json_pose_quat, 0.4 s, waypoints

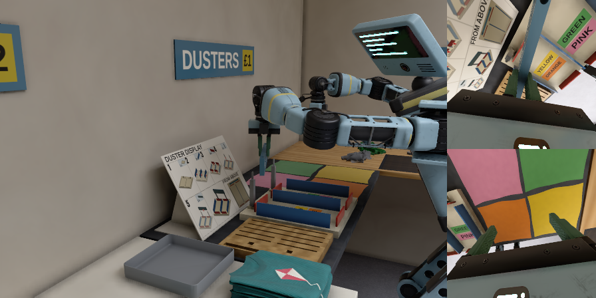R 546 -291 252, 0 1 -100, 0 -100 -1, 110. L 594 247 238, 0 0 -100, -95 -33 0, 15. Base. Camera 79 1514 551, 46 -86 -21, -88 -47 -1
{"right": {"position": [0.546, -0.291, 0.252], "rotation": [0.004, -1.000, 0.000, 0.002], "gripper": 0.110}, "left": {"position": [0.594, 0.247, 0.238], "rotation": [0.002, 0.814, -0.581, 0.001], "gripper": 0.015}, "base": [0.000, 0.000, 0.000]}

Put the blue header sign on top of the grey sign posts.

{"right": {"position": [0.545, -0.291, 0.252]}, "left": {"position": [0.629, 0.163, 0.236], "rotation": [0.000, 0.722, -0.692, 0.003], "gripper": 0.000}}
